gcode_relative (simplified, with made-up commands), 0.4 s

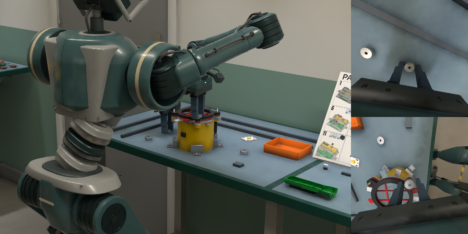R 369 -99 138, 0 0 -100, -98 -17 -1, 32. L 474 120 17, 0 0 -100, 99 14 0, 32. Base. Camera -1089 -1207 659, 74 61 -28, 64 -77 1

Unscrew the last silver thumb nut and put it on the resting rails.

T1 G91 G1 X-0.1 Y0.0 Z-0.6 A0.0 B0.0 C0.0 S0.1
